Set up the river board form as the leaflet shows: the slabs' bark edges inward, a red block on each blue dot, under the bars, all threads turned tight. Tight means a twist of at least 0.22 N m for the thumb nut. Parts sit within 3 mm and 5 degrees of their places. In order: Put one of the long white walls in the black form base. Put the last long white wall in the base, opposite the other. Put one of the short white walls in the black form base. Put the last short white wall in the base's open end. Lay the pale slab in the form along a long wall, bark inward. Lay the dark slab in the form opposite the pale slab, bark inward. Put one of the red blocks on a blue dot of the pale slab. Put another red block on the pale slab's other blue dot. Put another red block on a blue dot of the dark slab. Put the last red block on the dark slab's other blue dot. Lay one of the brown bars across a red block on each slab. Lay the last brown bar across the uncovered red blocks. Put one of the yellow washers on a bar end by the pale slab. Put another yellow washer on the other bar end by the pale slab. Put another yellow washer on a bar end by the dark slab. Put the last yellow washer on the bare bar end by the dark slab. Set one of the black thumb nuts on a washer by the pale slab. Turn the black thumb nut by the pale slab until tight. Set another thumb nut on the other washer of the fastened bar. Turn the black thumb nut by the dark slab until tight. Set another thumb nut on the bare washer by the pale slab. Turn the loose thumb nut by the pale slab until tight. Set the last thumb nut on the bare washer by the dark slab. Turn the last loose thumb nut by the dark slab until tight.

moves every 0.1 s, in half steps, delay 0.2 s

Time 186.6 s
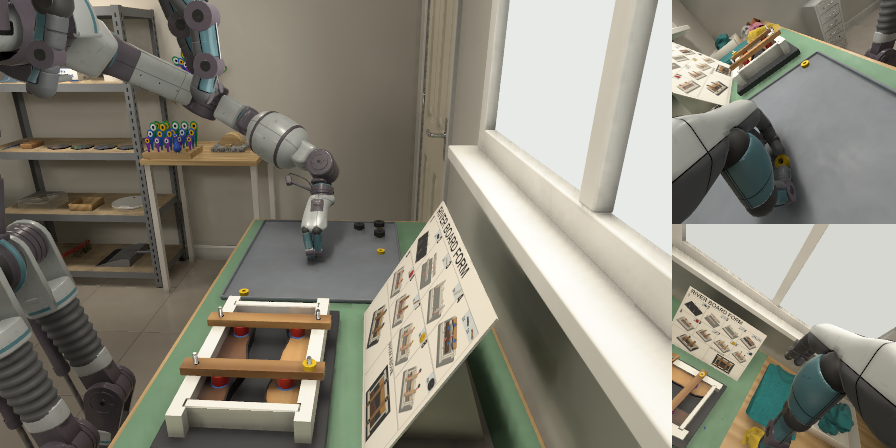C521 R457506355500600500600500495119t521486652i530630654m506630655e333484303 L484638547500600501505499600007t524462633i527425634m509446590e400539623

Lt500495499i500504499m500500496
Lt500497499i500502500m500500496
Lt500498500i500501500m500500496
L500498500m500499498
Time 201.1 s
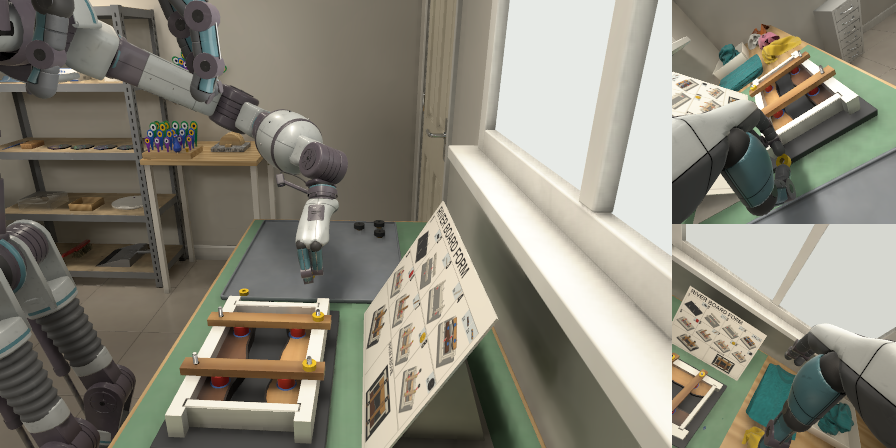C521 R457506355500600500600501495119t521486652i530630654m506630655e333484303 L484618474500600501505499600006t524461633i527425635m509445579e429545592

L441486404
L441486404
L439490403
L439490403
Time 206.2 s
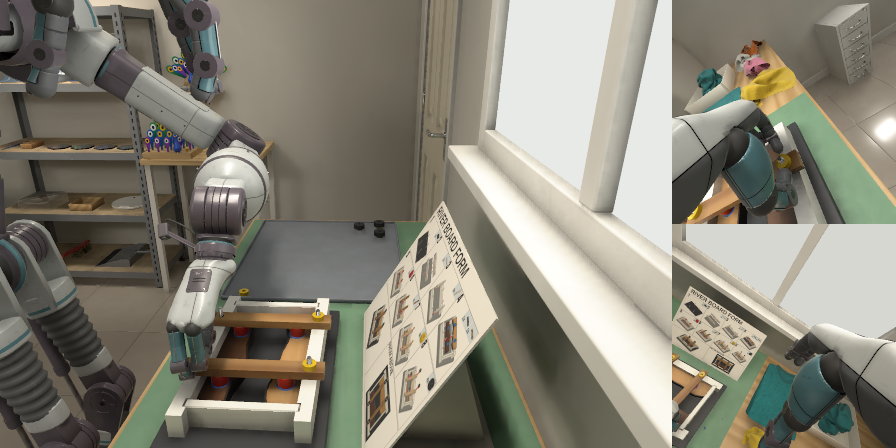C521 R457506355500600500600500495119t521486652i530630654m506630655e333484303 L445618408500600500506500600015t524466634i526417636m509445593e438561547

L500464552500524500500
L503474568500532500500
L503486572500536502500
L503492574502538502500
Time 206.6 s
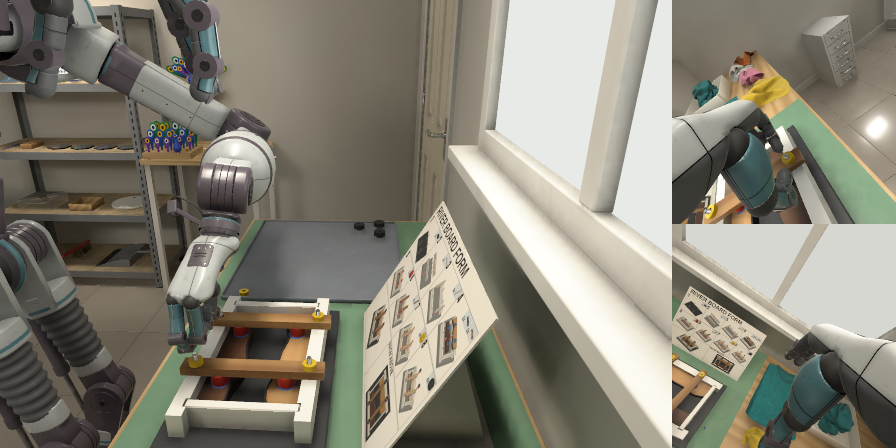C521 R457507355500600500600500495119t521486652i530630654m506630655e333484303 L445611417501600499521500598016t524467634i526416636m509445593e441554554

L501494574502538502500
L501494574502536502500
L501498574502536502500
L503502574502538502500
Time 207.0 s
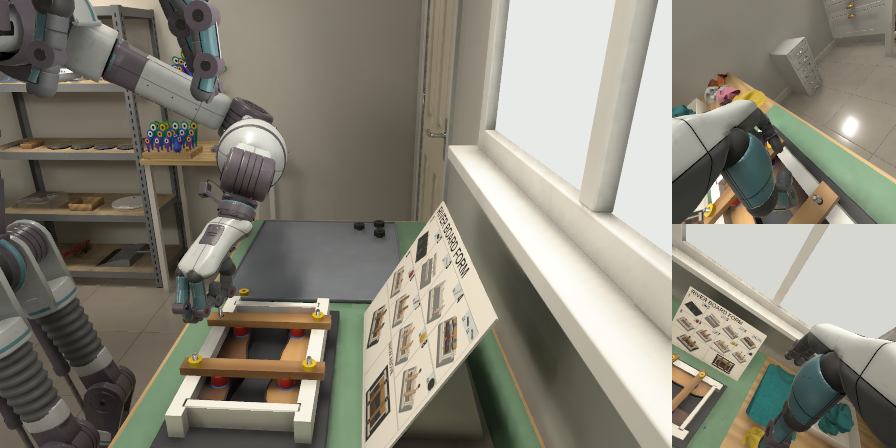C521 R457507355500600500600500495119t521486652i530630654m506630655e333484303 L445610433501600500546500589016t524467634i526416636m509445593e441550565

L505508575502538502500e498480534
L503514574502536502500
L503520574502536500500
L501526574502538500500
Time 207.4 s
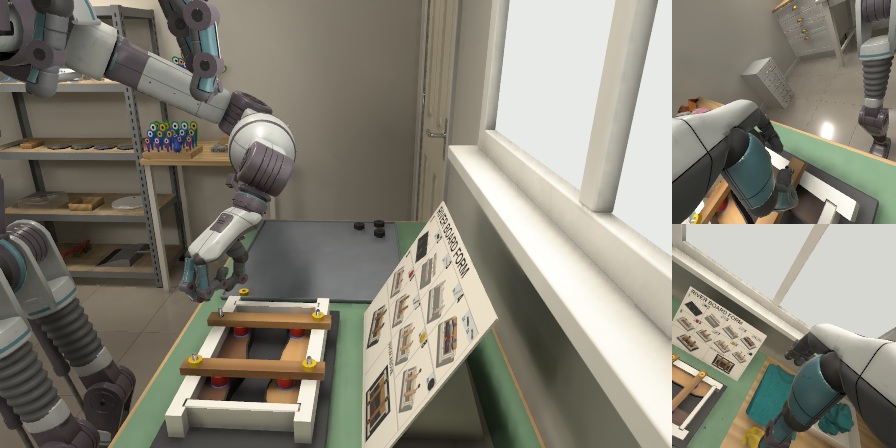C521 R457506355500600500600500495119t521486652i530630654m506630655e333484303 L446611450500600499570500571016t524467634i526416636m509445593e440546573

L503526574502538500500
L503528574502536502500
L503530574502536502500e494488522
L503530574502538500500
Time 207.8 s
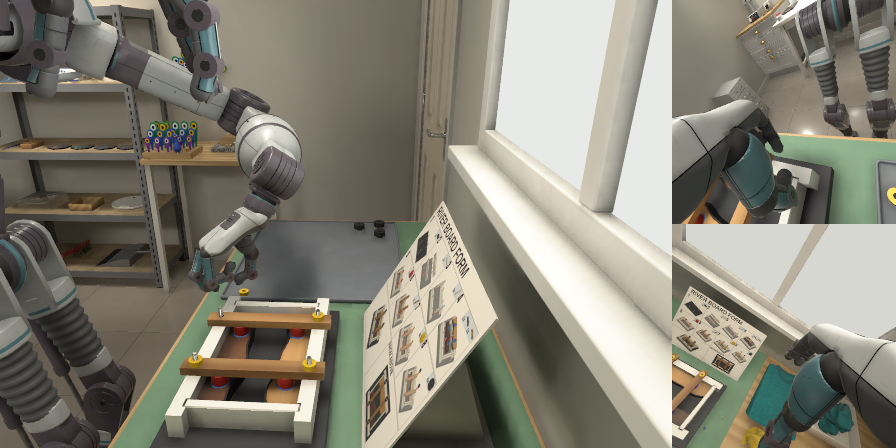C521 R457506355500600500600500495119t521486652i530630654m506630655e333484303 L446617466500600499587500550016t524467634i526416636m509445593e437546579

L505530575502538500500
L501532572502536500500
L501532568502534500500
L502528558502528500500
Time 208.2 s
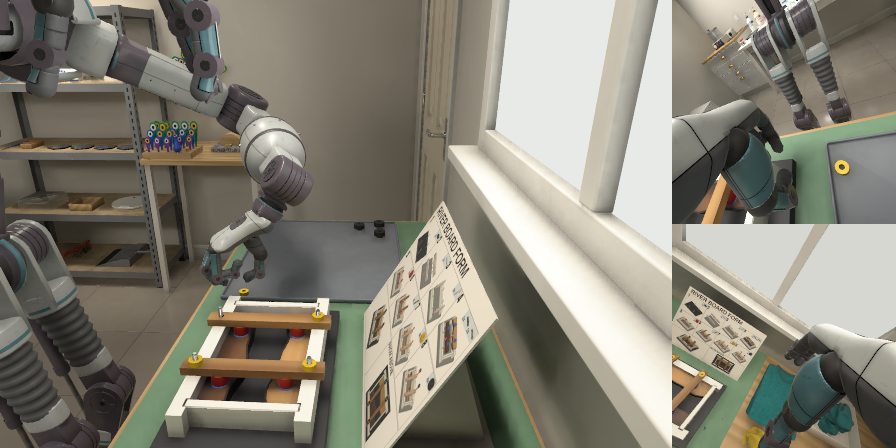C521 R457507355500600500600500495119t521486652i530630654m506630655e333484303 L446623481500600499597500525016t524467634i526416636m509445593e435544584

L501526546502522500500e499492508
L500516526502512500500e504492502
Le504498498
L500502500502502500500
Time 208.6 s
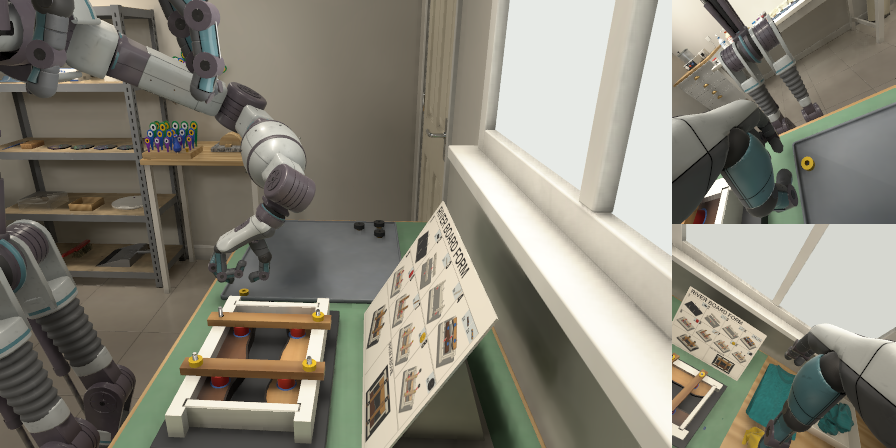C521 R457506355500600500600500495119t521486652i530630654m506630655e333484303 L447627489500600499599500513016t524467634i526416636m509445593e434542586

hold
L500502502t500498500i500502500
L497514516500492500500t500498499i500503499m500500499
L496528528502486498500t500499500i500501500m499500500
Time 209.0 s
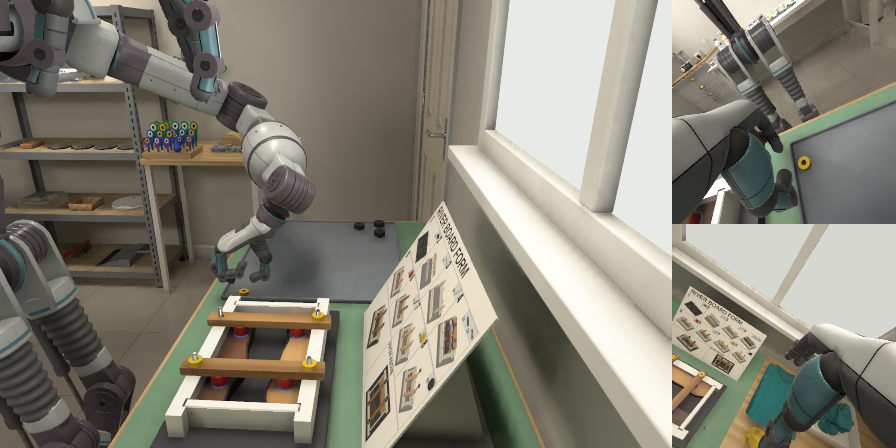C521 R457506355500600500600500495119t521486652i530630654m506630655e333484303 L447628489500600500599500512016t524467634i526417636m509445593e435543586

L496536528502488498500
L497536518500492500500m500500501
L497530508
L500524502500498500500
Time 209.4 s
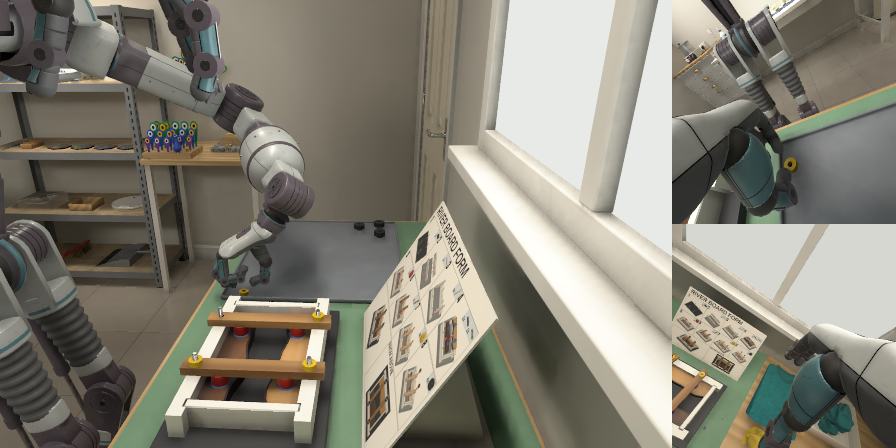C521 R457506355500600500600500495119t521486652i530630654m506630655e333484303 L446635495500600501598500520014t524466634i526418636m508446593e431545590

L502516500
L500510500
hold
Lt500498500i500502500
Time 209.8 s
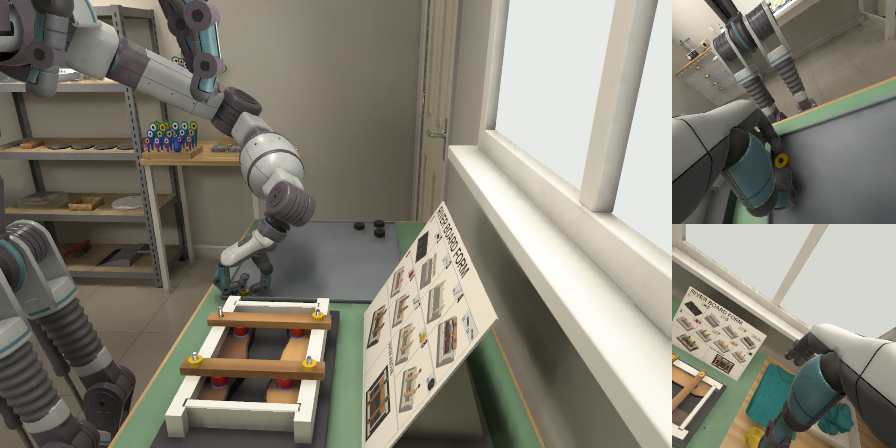C521 R457506355500600500600500495119t521486652i530630654m506630655e333484303 L446638495500600501598500521014t524466634i526418635m508446593e430547590

L500502500t500495500i500505500
hold
Li501505500
Li501505500
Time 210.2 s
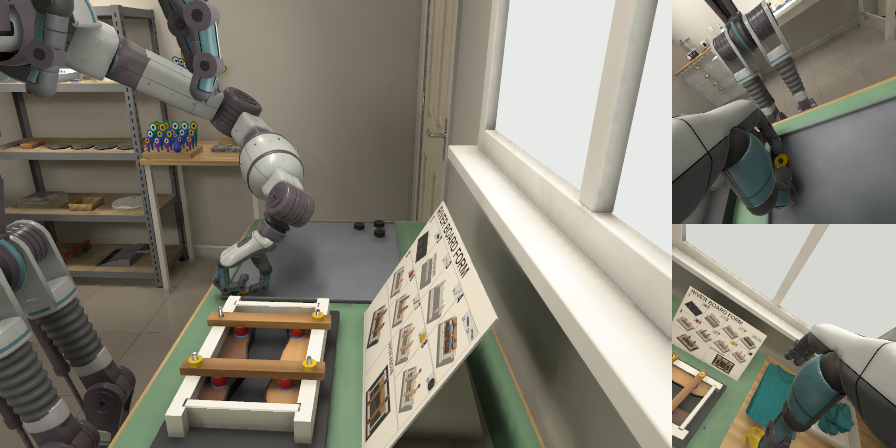C521 R457506355500600500600500495119t521486652i530630654m506630655e333484303 L446638495500600501598500521008t524462634i526421635m508446593e430547589

Lt500502499i500501499m500500499
Lt500499498i500502498m500500496
Lt501497498i500502498
Lm500500496
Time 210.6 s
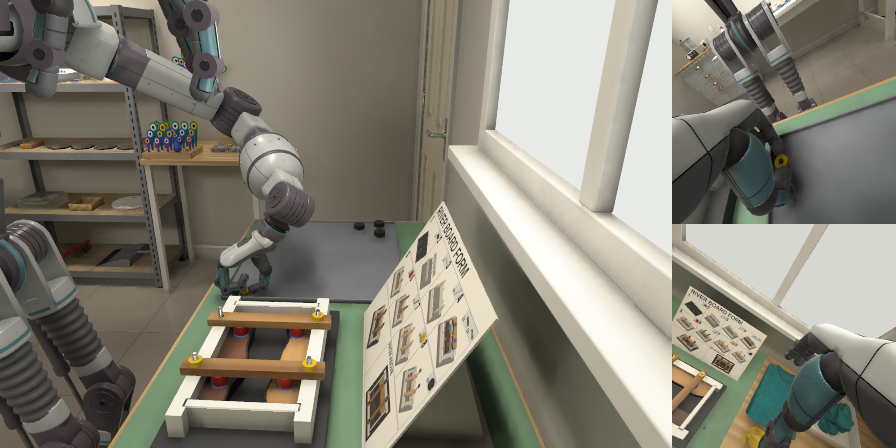C521 R457506355500600500600500495119t521486652i530630654m506630655e333484303 L446638495500600501598499521008t524463633i526423634m509445592e430547590

Lt501496499i501504500m500500496
Lm500500496
Lm500500496
Lt500495499i500504499m500500496
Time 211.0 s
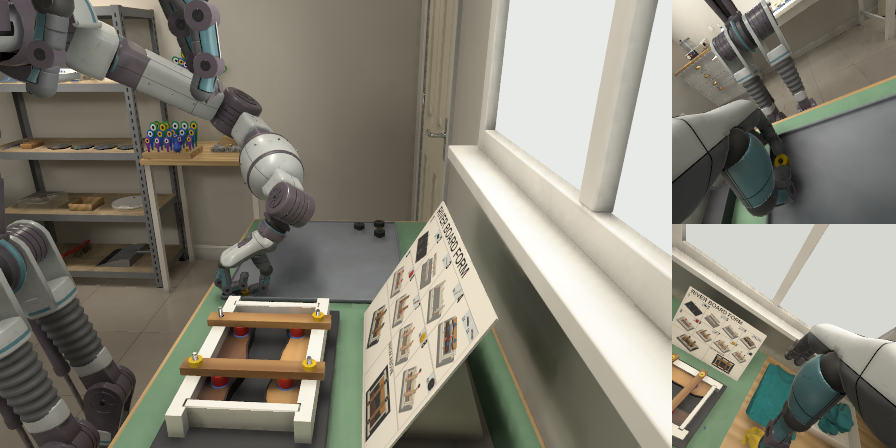C521 R457506355500600500600500495119t521486652i530630654m506630655e333484303 L446638495500600501598499521006t524462633i527425635m509445586e430547590

Lm500500496
L500498500m500500496
L500494500
L500490500t501495498i501505498m500499498
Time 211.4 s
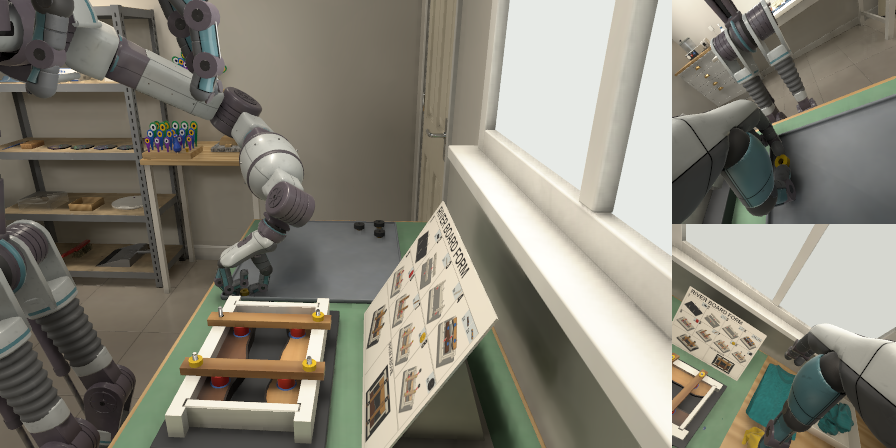C521 R457506355500600500600500495119t521486652i530630654m506630655e333484303 L446638495500600501598499521006t524461633i527425635m509445581e430547590

L500484500
L500476496500498500500
L501468488500494500500
L500464468500486500500e508488497
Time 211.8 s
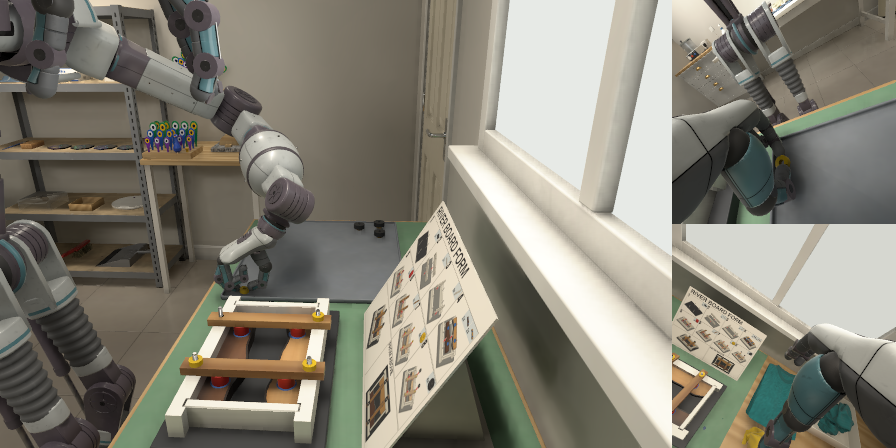C521 R457506355500600500600500495119t521486652i530630654m506630655e333484303 L446635494500600501598499521006t524461633i527425635m509444579e430546590

L502460450500478500500e513492489
L501456432498472500500e513498483
L500456422498466502500e512502479
L502454418498464500500
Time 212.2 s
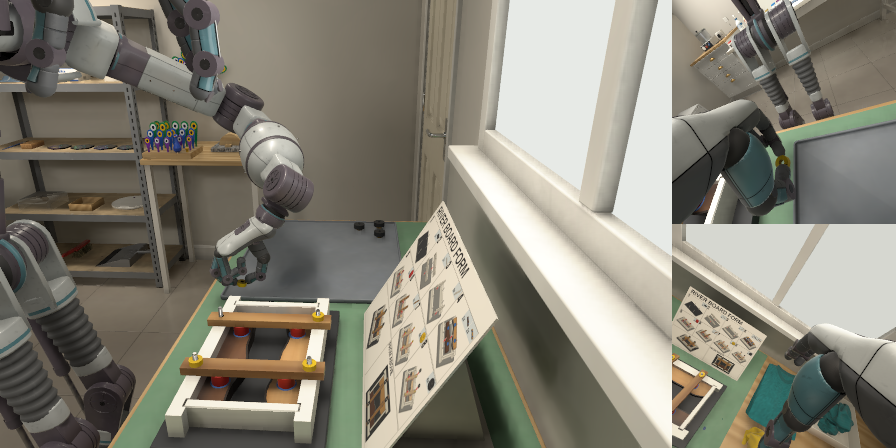C521 R457507355499600500600501495119t521486652i530630654m506630655e333484303 L446625483500600501592499538006t524461633i527425635m509444579e432544588

L502458418498464500500
L500466418498464500500
L502470418498464500500
L502474418498464500500e514506471
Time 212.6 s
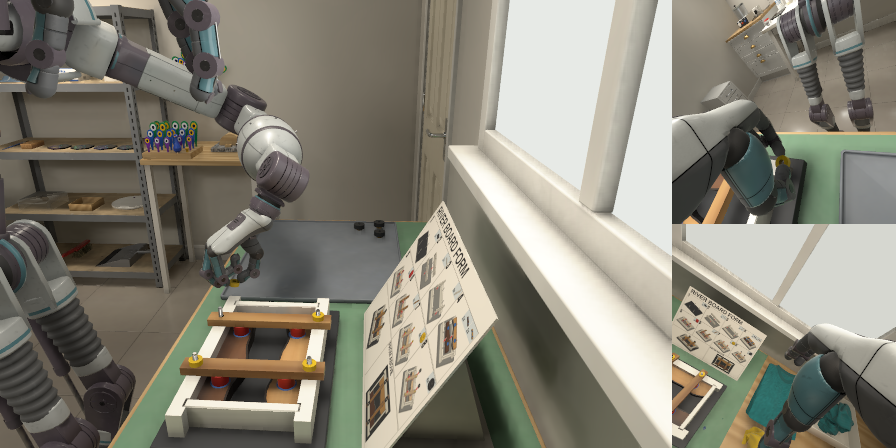C521 R457507355499600500600501495119t521486652i530630654m506630655e333484303 L446617467500600501581499559006t524461633i527425635m509444579e435545582

L502478420498464500500e514504469
L501484428498468500500e510508471
L502488438496472500500e508508474
L501500456496480500500e503510482
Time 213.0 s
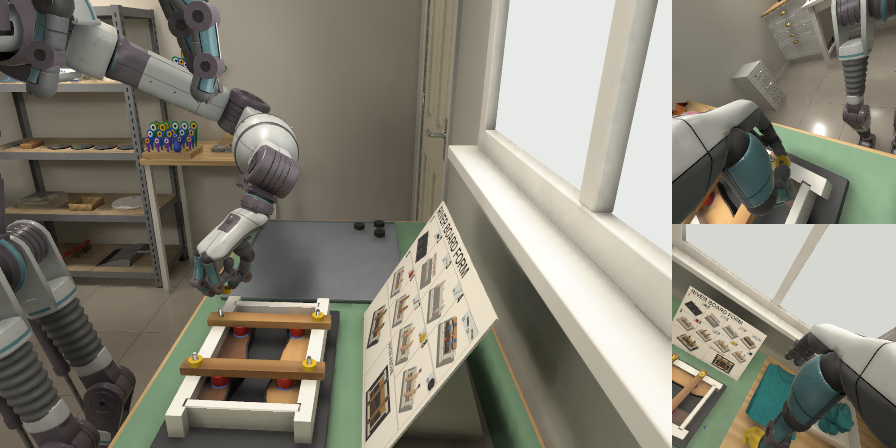C521 R457506355500600500600500495119t521486652i530630654m506630655e333484303 L447613451500600501563499577006t524461633i527425635m509444579e438546575

L500506472498486498500e499510488
L501508484
hold
L498502498498498500500
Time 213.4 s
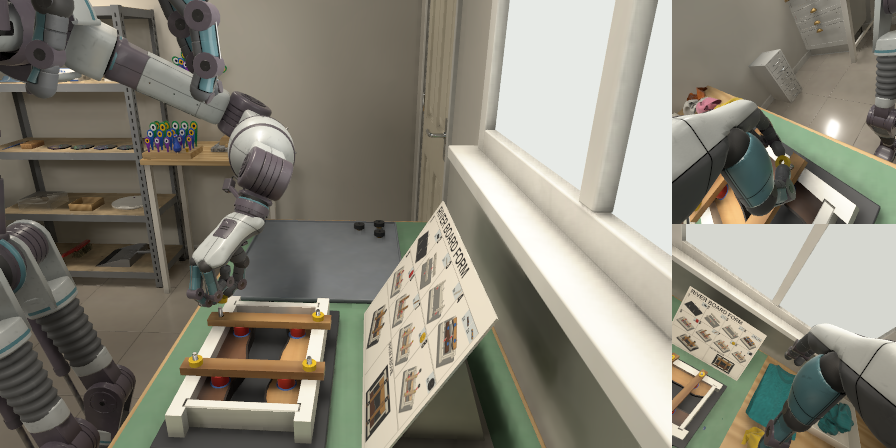C521 R457506355500600500600500495119t521486652i530630654m506630655e333484303 L447613443500600500554500584006t524461633i527425635m509444579e439548571

hold
hold
hold
L496502498
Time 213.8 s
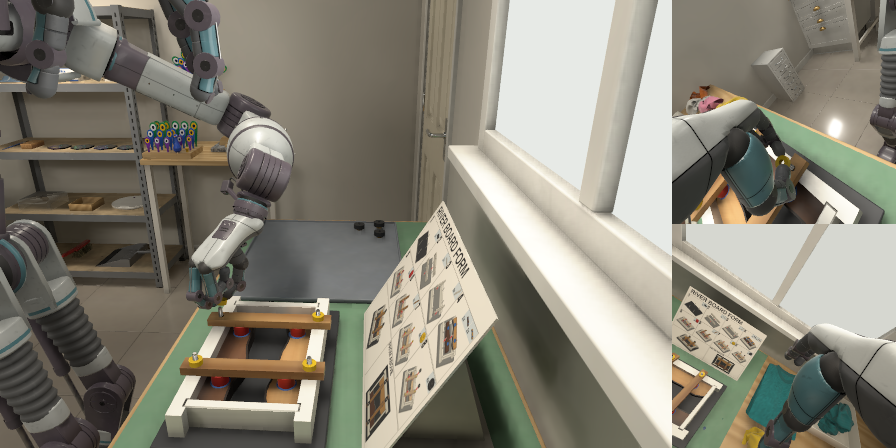C521 R457506355500600500600500495119t521486652i530630654m506630655e333484303 L447613443500600499554500584006t524461633i527425635m509444579e439548572

L494506498
L494510498
L498510500
L500510498
L502510496
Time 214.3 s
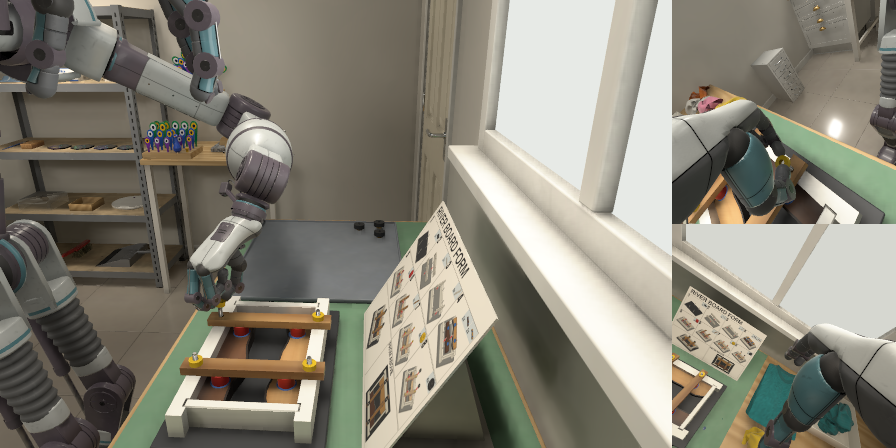C521 R457506355500600500600500495119t521486652i530630654m506630655e333484303 L446615443500600499554500584006t524461633i527425635m509444579e438549571

L500516496
L500520500t501495499m500500499
L500524500
L502524500
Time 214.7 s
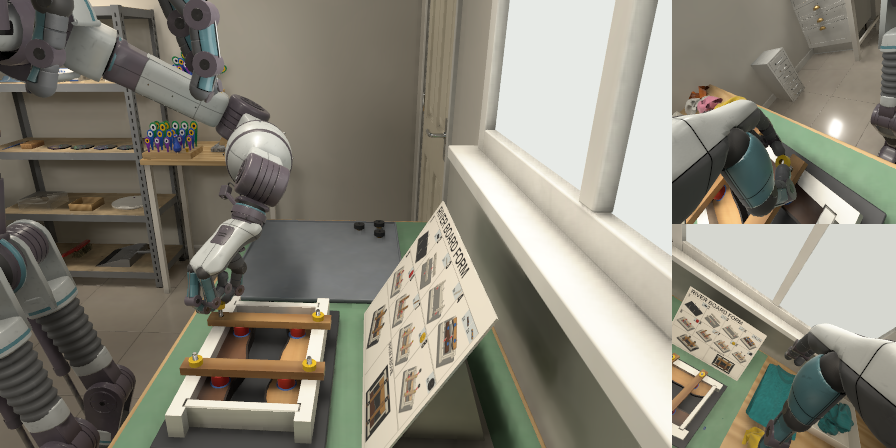C521 R456506355500600500600500495119t521486652i530630654m506630655e333484303 L446616442500600499554500584006t524461632i527425635m509444579e438550571

L500514498
L500508500
hold
hold
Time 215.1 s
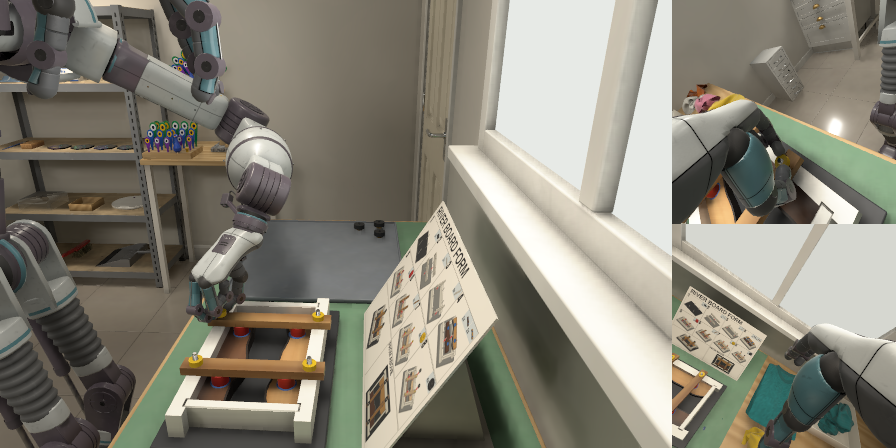C521 R457506355500600500600500495119t521486652i530630654m506630655e333484303 L446620442500600499554500584006t524462633i527426635m509444578e437552570

hold
Lt501496499i500503499
Lt500499500i500501500
Lt500501500i500499500
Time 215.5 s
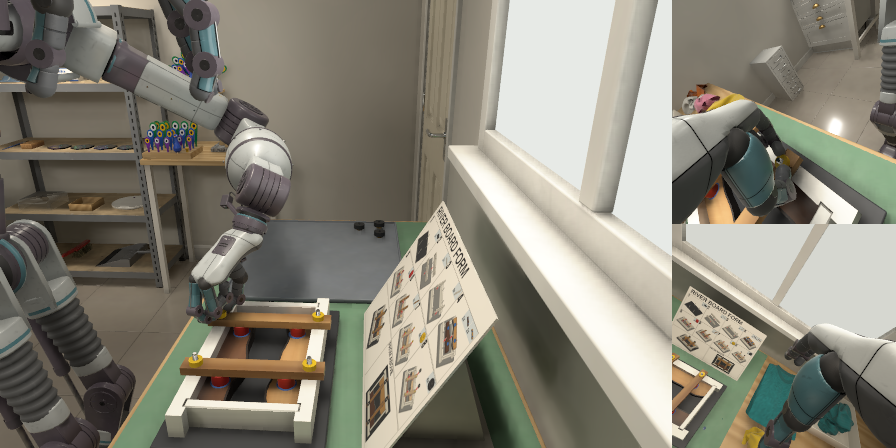C521 R457506355500600500600500495119t521486652i530630654m506630655e333484303 L446620442500600499554500584006t524461633i527425635m509444578e437552570

hold
Lt500501500
Li500499500
Lt500503500i500497500
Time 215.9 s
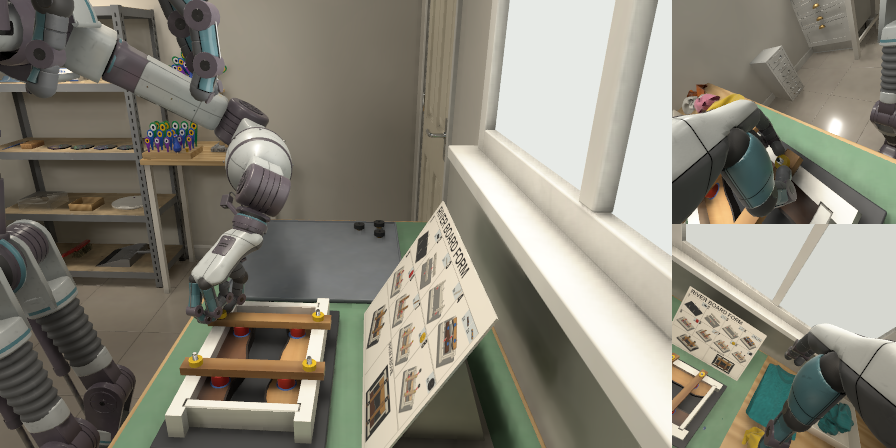C521 R457506355500600500600500495119t521486652i530630654m506630655e333484303 L446620442500600499554500584009t524463633i527424635m509444578e437552570

Lt500506500i499492500m500501504
Lt500504500i499494500m500501507
Lt500501500m500500507
Lm500500508
